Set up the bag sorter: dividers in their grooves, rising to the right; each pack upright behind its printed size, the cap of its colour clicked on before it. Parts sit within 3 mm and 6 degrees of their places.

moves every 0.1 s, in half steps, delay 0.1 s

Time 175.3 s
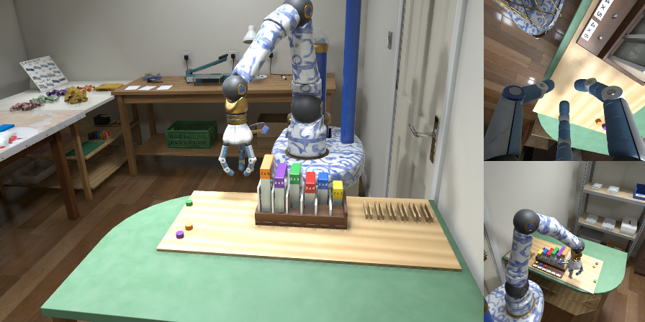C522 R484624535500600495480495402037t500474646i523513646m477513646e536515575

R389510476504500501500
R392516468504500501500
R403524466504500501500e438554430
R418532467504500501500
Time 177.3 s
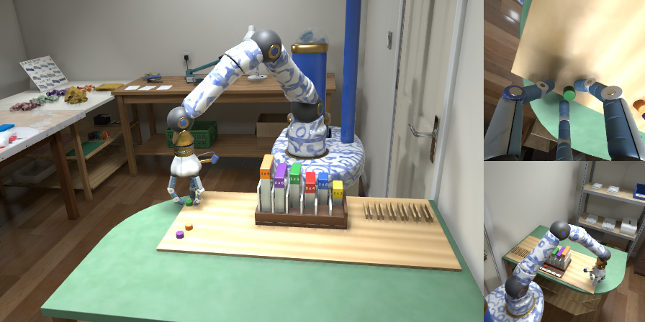C522 R450641525500600500480500402033t500476646i521512646m479512646e513534551

Rt500504500i496498500m504498500
Rt500501500i498499500m502499500
Rt500505498i494496497m506496497
Rt500501500i499499500m500499500
Rt500503499i495497498m505497498
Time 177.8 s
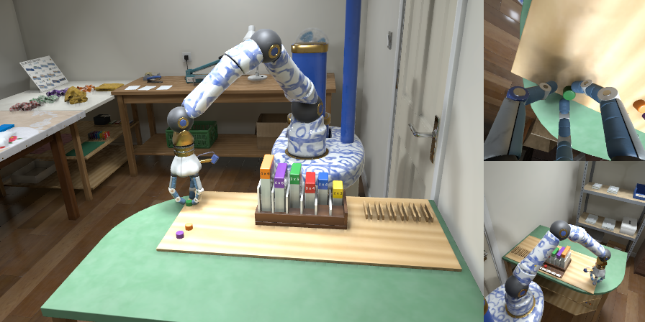C522 R450641525500600500480500402023t500481645i517509646m483509645e513534551

Rt500506498i490495496m510495496
Rt500509496i487493494m513494494
Rt500506497i489495494m511495494
Rt500494503i501504502m499504502
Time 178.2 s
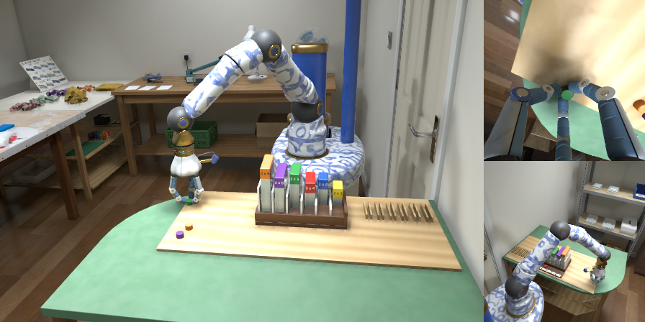C522 R450641525500600500480500402015t500487643i516505645m484506645e513534551

Rt500492504i501505502m499505502
Rt500493504i501506502m500505502
Rt500498501m501503501
hold
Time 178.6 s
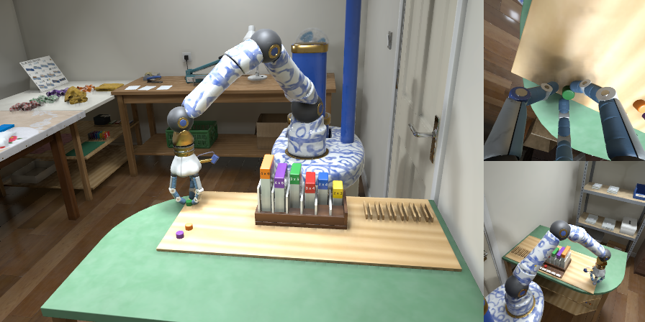C522 R450641525500600500480500402025t500480647i518510647m483510647e513534551

Ri499501500
hold
hold
Ri499500499m501499499
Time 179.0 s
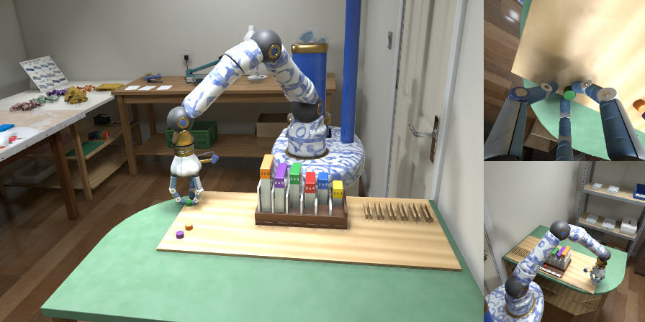C522 R450641525500600500480500402025t500480647i518512647m483512648e513534551

Ri498499499
R500492500m502499499
R500472500i498499499m502499499
R503448500i498498499
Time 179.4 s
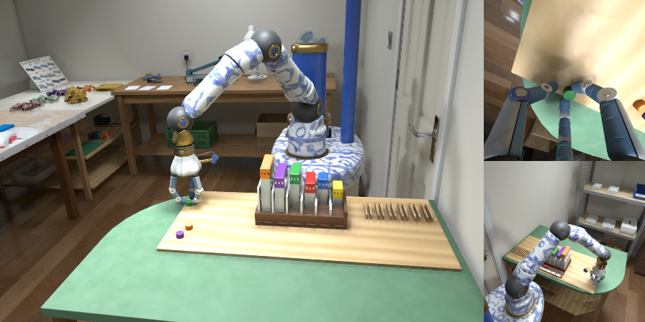C522 R450640525500600500480500402025t500480647i517511647m483511647e514533552

R508422499m502498499
R520404500
R536398499500500500500
R553404499498500499500
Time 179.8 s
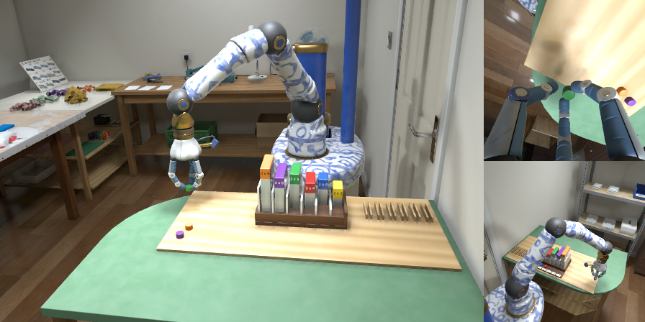C522 R453623525500600500480500402024t500480647i517510647m483509647e522525558

R570416499497500500500
R584430500497500500500
R597444499m503500499
R603458498498500499500
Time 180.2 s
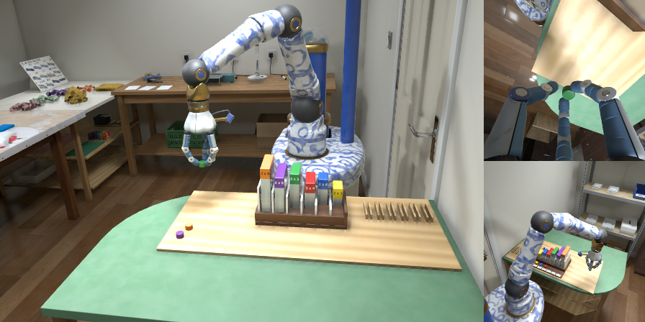C522 R468606525499600497480497402024t500480647i517510647m483509647e535516571

R608470497496500499500i497499500
R610476499
R612478500498500499500
R611480497498500499500i497499499
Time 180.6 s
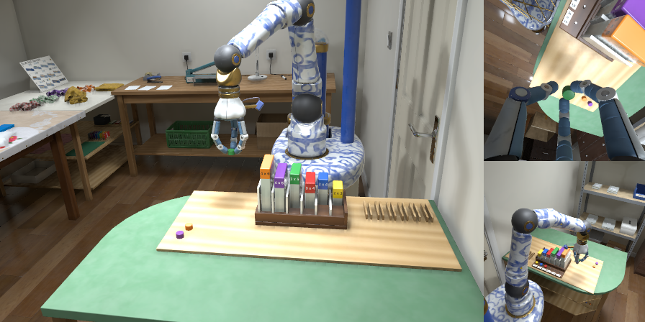C522 R491600524498600495480495402023t500480647i517509647m483510647e544511587

R613482498496500499500
R613492498496500499500
R610508499496500499500
R603532498i497500498
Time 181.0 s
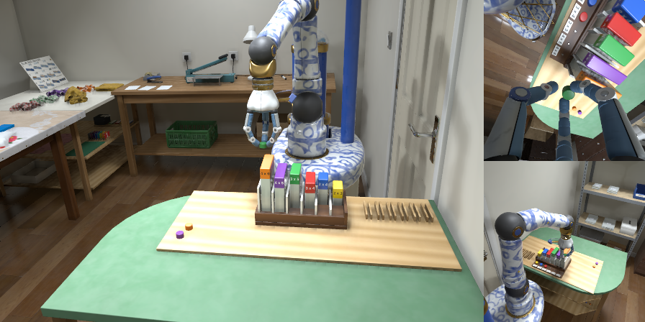C522 R514597524497600492480492402023t500480647i517509647m483510647e548510600

R588558498498500499500
R567582497498500499500
R543600499
R523606499
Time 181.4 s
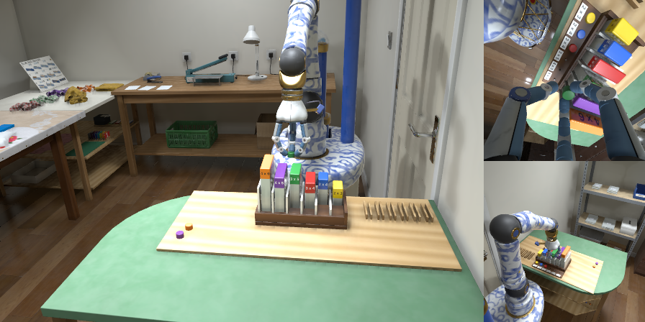C522 R531611523497600491480490402023t500480647i517509646m483510647e549510597

R510602500m503500499
R503590500
R499568502
R499544502i497501500
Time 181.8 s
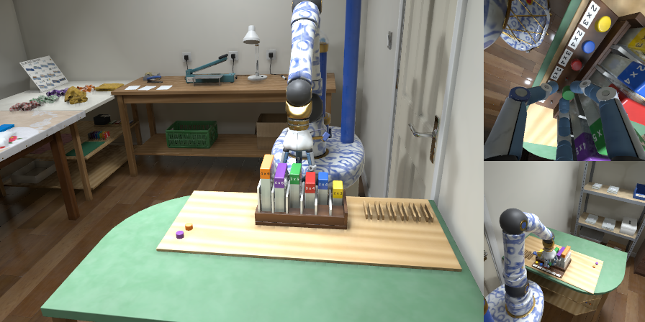C522 R533631523497600491480491402023t500480647i517509646m483510647e549511583

R499520502
R500504500498500499500
hold
Ri497499499
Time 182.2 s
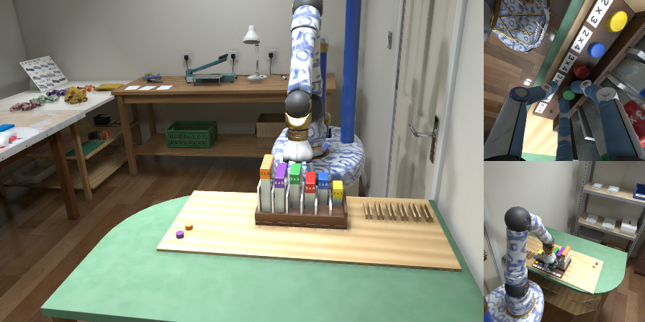C522 R533635524498600490480490403024t500480647i517511647m483510647e548511581

hold
R498502499
R500508497i497499498
R500512497
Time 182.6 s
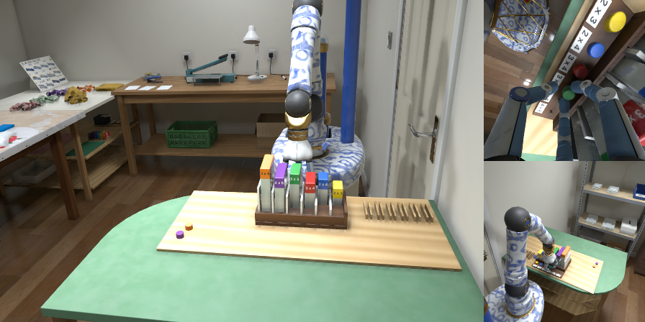C522 R532635523498599490480490402023t500480647i517510647m483510647e548512580

R501512498
R500508500i497499499
hold
Rm504499499
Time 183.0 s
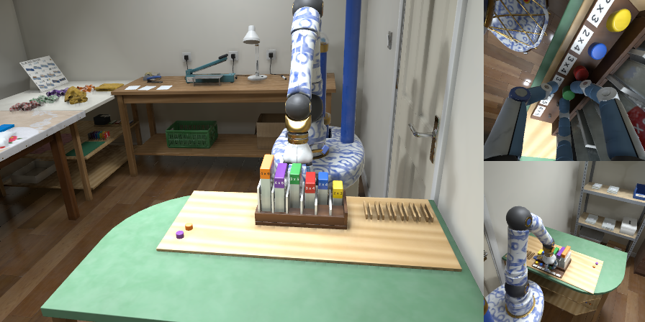C522 R533638523498599490480490402023t500480647i517510646m483510647e548512578

hold
hold
R500502500
R500506500i496500499
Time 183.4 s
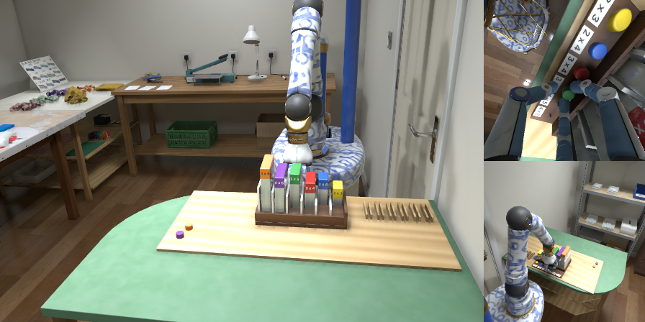C522 R533638523498599490480490402023t500480647i517509646m484509647e548512578

hold
Rt500498500i499501500m500501499
Rt500496500i501502500m499502499
Rm498502499
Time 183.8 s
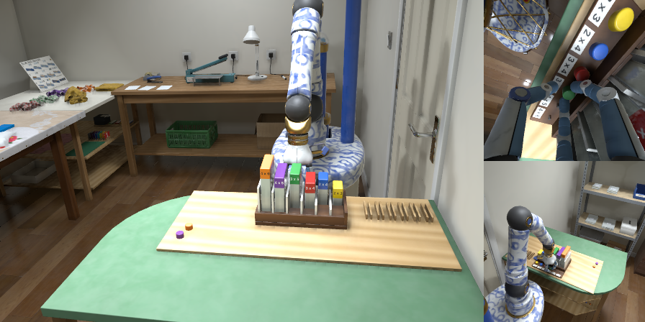C522 R533638523498599490480490402025t500479647i517510647m483510647e548512578

Ri501502499m498502499
Ri501501499m498501500
R500492500i502500500
R500486500t500503500i499498501m500499501
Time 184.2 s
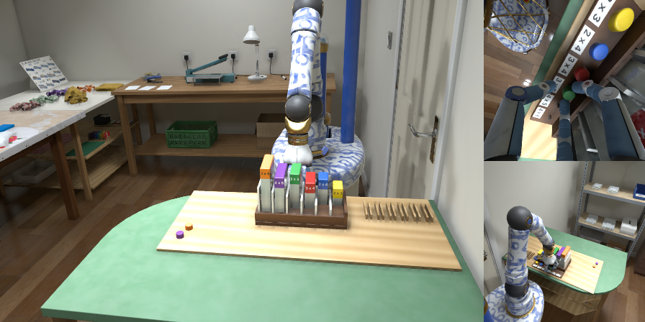C522 R533638523498599490480490402030t500476647i518512646m481512646e548512578

R500482500t500505500i498498501m502498501
R500482500t500505500i496497501m503498501
R498486499497498500500t500505500i495497500m504498500
R498492496494498501500t500505500i495497500m505497500
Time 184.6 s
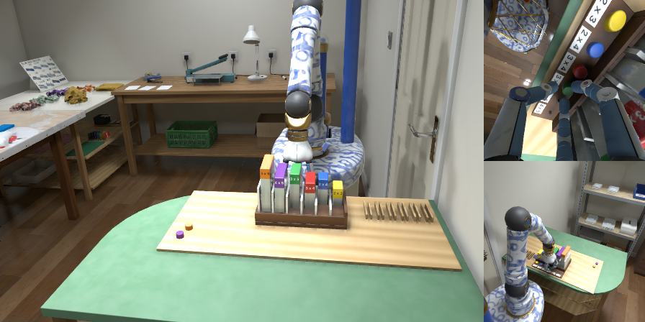C522 R533635523498599490480490403023t500481647i516510647m482510647e548511582

R498498496492500501500t500505500i495497500m505497500
R500500497493500502500t500505500i495497500m505497500
R498502499496500502500t500504500m505497500
R500504500t500503499i495497498m504498498
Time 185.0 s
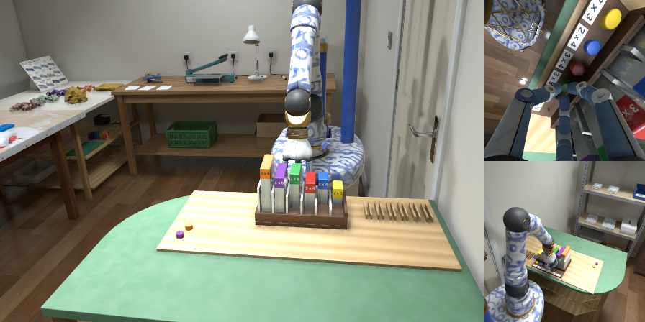C522 R532634522497599485481485403010t500488647i511506647m488507647e548511583

R500506500t500507497i490494495m509495495
R500508500t500501500i500499500m501499500
R500512500i502501501
R500514500
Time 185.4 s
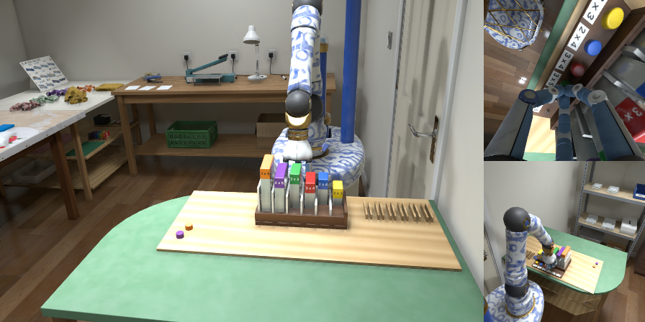C522 R532636522497599485481484403001t500491646i506503645m492504646e548511582

R500518500i503502502
R501522498
R500524500i503503503m499501502
R500528500i504504503m499502502
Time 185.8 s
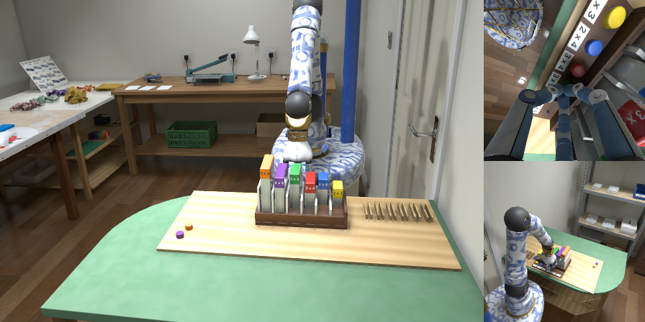C522 R532636522496599484481484403002t500490647i507503644m492504645e548511581

Ri504505504m499502503
R502524501
R502512501t500503499i501503502m500501501
R502496501t500504498i499501500m502500499
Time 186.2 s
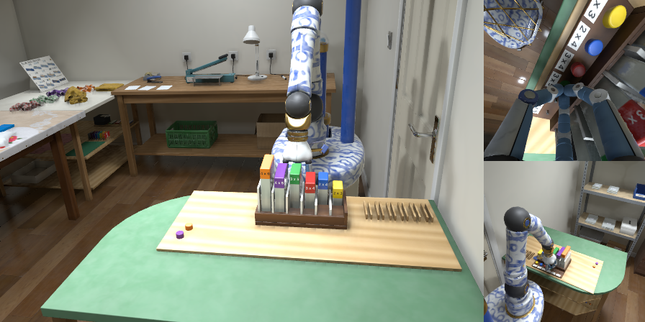C522 R532636522496599484481484403002t500491646i507503645m492505645e548511581

R501480498t500500499i501502501m499500500
R501468498t500494500i506503501m495503501
R500476500t500490501i509505502m491505502
Rt500491501
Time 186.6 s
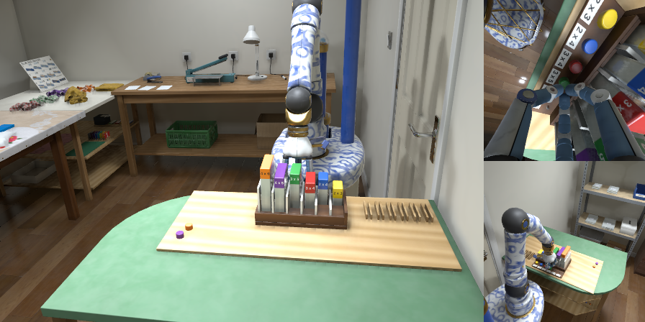C522 R532632522497599485481484403012t500486646i512507646m488507646e549511586

hold
Rm498501500
R499496502t500498500i502501500m498501500
R500480500t500493500i506504500m493503500
